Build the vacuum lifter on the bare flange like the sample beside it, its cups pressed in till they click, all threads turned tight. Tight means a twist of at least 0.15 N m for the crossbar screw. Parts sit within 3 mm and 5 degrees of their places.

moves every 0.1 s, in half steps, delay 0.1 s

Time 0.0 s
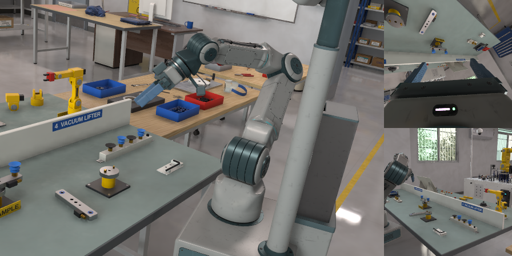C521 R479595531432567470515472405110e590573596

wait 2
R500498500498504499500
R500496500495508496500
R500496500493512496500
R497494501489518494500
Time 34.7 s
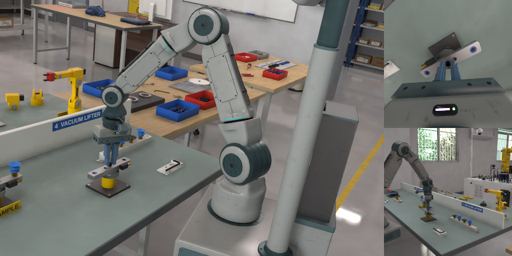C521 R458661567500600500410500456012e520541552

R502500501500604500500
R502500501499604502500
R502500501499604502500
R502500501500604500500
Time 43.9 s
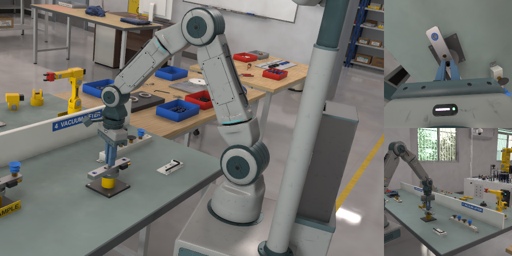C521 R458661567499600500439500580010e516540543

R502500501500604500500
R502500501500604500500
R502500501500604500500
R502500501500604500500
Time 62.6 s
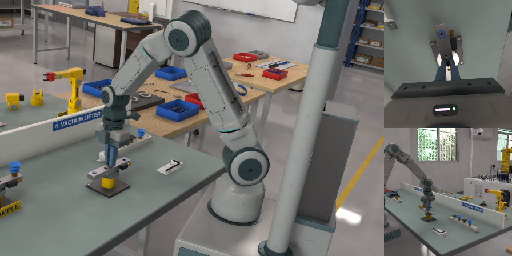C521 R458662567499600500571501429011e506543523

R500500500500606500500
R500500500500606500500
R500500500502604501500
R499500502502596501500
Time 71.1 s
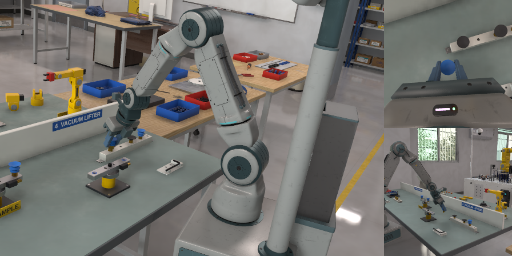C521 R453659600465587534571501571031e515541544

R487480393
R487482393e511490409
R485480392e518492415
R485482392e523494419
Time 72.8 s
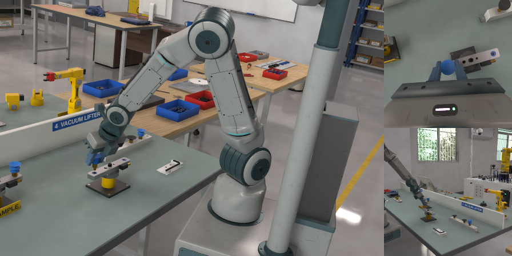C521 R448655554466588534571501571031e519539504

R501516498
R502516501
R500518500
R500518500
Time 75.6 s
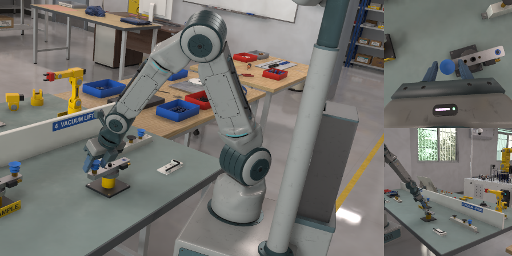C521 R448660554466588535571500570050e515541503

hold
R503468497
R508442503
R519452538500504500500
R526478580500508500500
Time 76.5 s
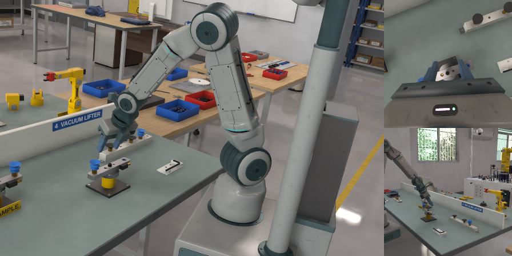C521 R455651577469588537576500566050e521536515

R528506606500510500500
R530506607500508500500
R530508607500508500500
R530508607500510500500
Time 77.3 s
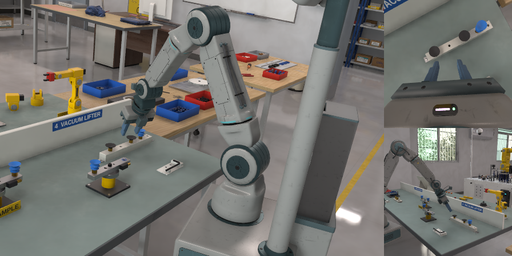C521 R468654623474587541584500555044e519540546

R530506607499510502500
R529506602502510501500
R525506595502508501500
R523506583502506501500
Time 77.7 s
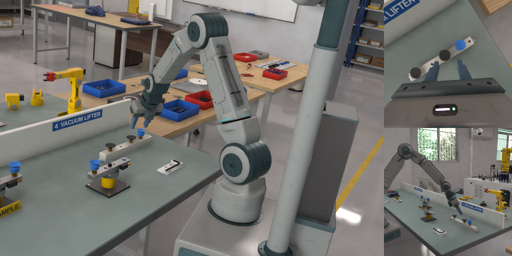C521 R473655643476587542587500550044e520545562

R518504561502504501500
R510502535500504500500
R505498516
R503500505
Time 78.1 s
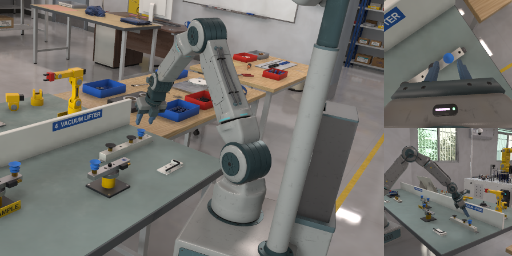C521 R477656658477587543589500546044e521550570

hold
hold
hold
hold
R497518503
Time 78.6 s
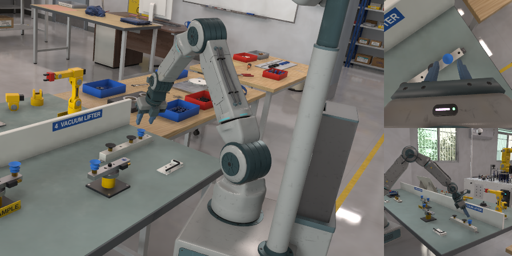C521 R477656658477587543589500546044e521550571

R493538508
R491548514
R491546514499500502500
R491542514
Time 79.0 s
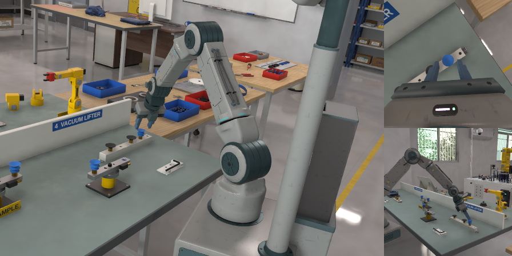C521 R476663659477587543589500546044e519554575

R492536516
R494526513
R496518507
R497508503
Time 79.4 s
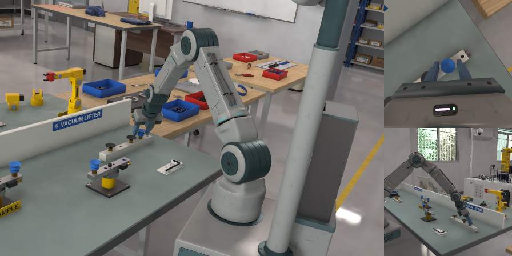C521 R475671663477587543589501546044e517559580

hold
R500500500
R500500500500500500460
R500500500500500500460
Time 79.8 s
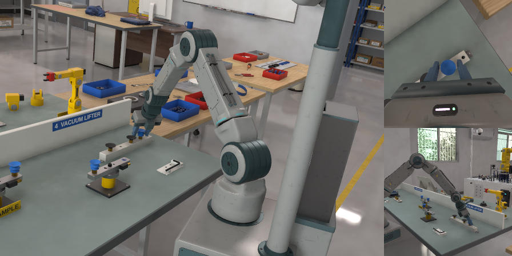C521 R474672663477587543589501546044e517560581

R500500500500500500464
hold
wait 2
R500476494
R499454483
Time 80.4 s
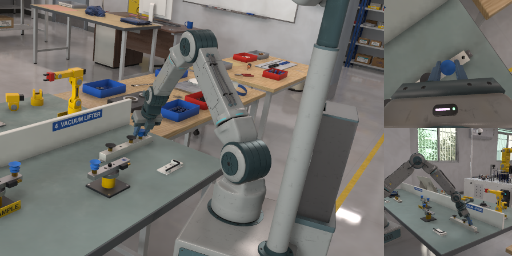C521 R474672663477587543589501546032e517560581

R497456451
R494472418
R491480400
R492480396
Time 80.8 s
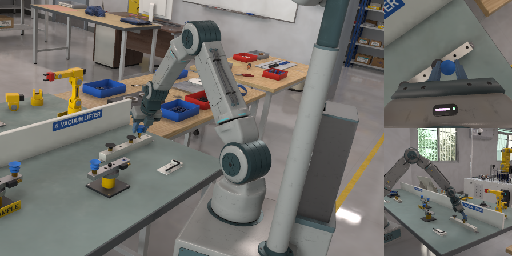C521 R473664650476587543589501546032e517552571

R492480398
R492480398
R492480398
R492482396
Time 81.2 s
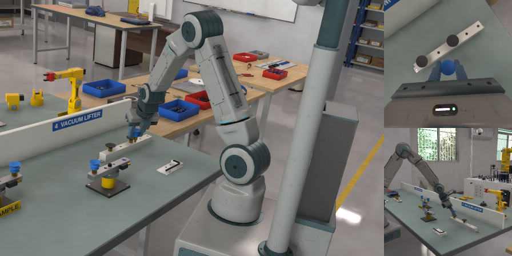C521 R471659627476587543589501546032e516544554

R490482396
R490480398
R491480400
R490482402498498499500
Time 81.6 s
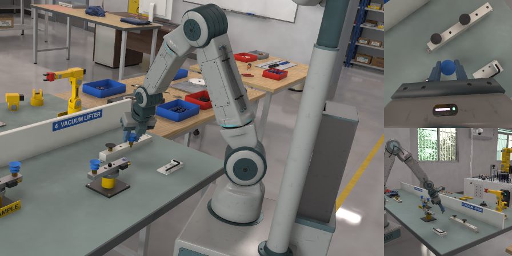C521 R469655605477587543589501546032e516539534

R491484406e523488425
R492488415e521492431
R494500443e507500454
R496514473e491506482
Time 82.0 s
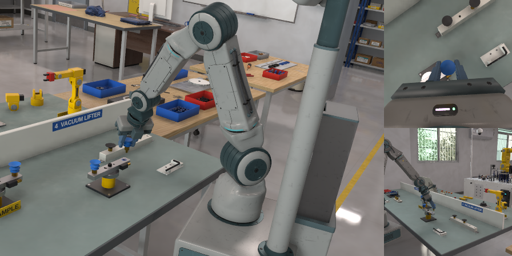C521 R468652588476587542589501546032e520536517

R498514493500500500500e490504499
R499506497
hold
hold
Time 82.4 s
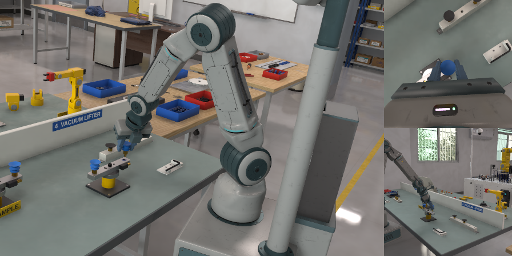C521 R467654584477587543589501546032e519537514

hold
R498508499497500501500
R497516497497500503500
R498518499
R498516499
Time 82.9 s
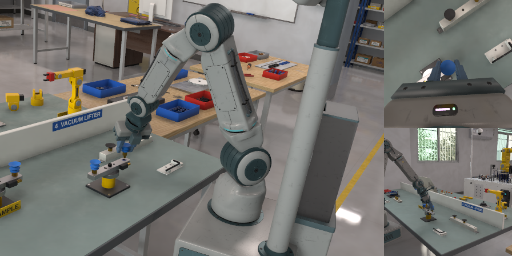C521 R467656584476588542589503546032e518537516

R500516500498500499500
R500518500
R500518500
R501518498
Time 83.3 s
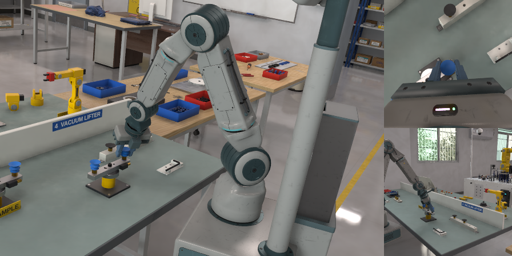C521 R467660584475588541589503546032e515538518

R501526498
R501532498
R501532496
hold
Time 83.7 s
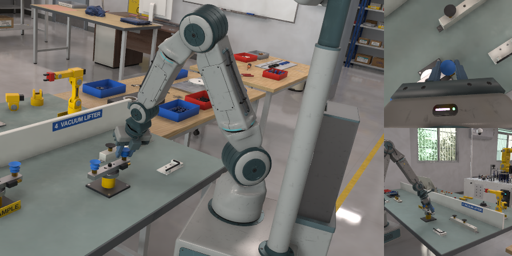C521 R467660584474587542589504546032e514539519

hold
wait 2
R503518497
R503510497
R503504497
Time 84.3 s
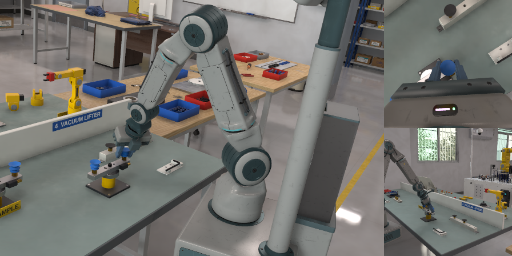C521 R467661584474587542589504546031e514539519

R501498496
hold
hold
hold
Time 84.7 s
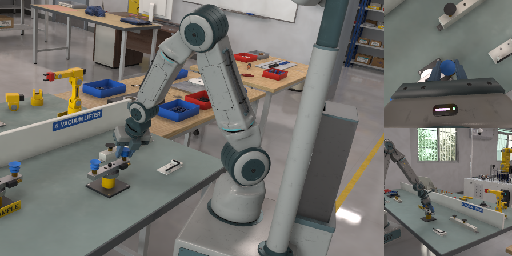C521 R467661584475588541589504546031e515538519

hold
hold
R501498498501500498519
hold
R501500498
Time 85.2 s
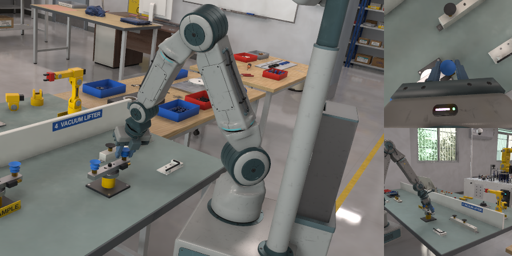C521 R467660584475588541589504546049e515538519

hold
hold
hold
hold
hold
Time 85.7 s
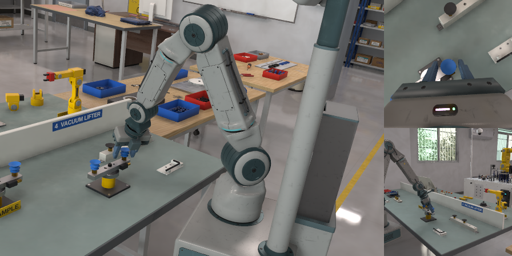C521 R467660583475588541589503546050e515539518

R504474495
R508446488500500500529
R516430470495500496500
R523430455490500491500e598468490
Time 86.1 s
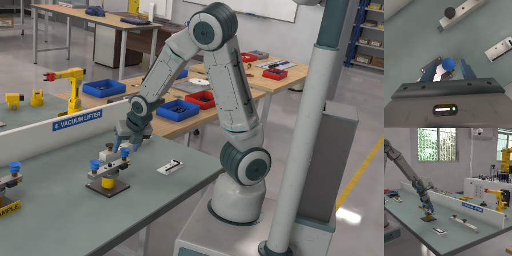C521 R468653581476588540589503546074e520536515

R525442449489500490500e601470519
R527456456489500490500e589478538
R519472468492500491500e565486545
R511484480496502494500
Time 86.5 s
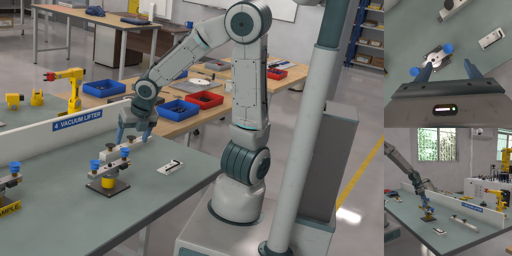C521 R473642572481592533589501546079e541530518

R505494491
R501498496
hold
R500500500
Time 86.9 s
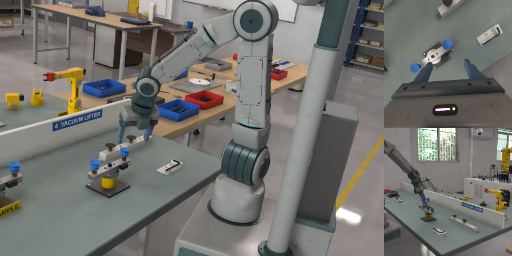C521 R474640569484593532589500545079e546529523

hold
hold
hold
hold
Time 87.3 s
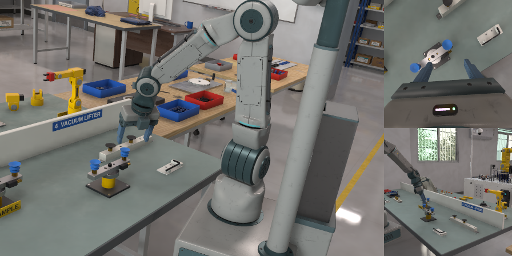C521 R474640570484593532589500545079e546529524

hold
hold
hold
hold
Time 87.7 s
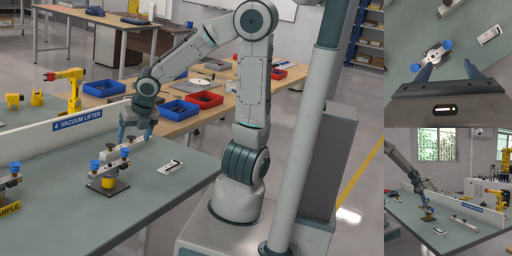C521 R474640570484593532589500545079e546529524

done
